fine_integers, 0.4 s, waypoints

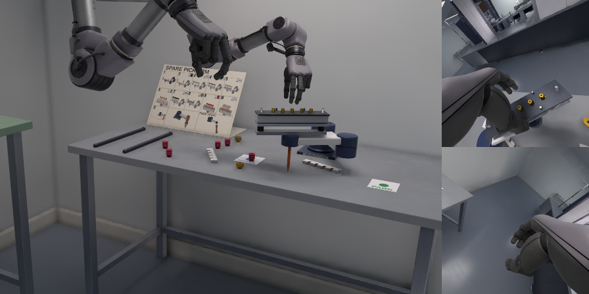R 480 -321 408, 1 0 -100, 100 -1 1, 32, tips 15 23 124, 23 71 125, 5 71 125, -11 40 66, -27 37 59. L 476 259 264, -7 -6 -100, -60 80 0, 70, tips 15 -7 125, 25 -92 126, 5 -92 125, -11 -40 66, -27 -38 60. Base. Camera 1004 -1310 564, -42 86 -28, 89 45 3
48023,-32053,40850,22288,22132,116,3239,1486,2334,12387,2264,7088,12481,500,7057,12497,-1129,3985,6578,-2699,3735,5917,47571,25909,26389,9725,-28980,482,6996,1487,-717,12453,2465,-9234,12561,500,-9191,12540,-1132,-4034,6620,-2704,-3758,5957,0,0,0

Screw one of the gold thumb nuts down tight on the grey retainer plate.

47988,-32041,40832,22288,22129,109,3246,1493,2276,12385,2276,7013,12483,500,7084,12498,-1155,4049,6521,-2709,3750,5906,42549,30301,25842,14394,-27167,503,4722,1495,-1631,12454,2311,-7666,12544,500,-7736,12540,-1113,-4035,6609,-2670,-3728,5985,-11,-4,1
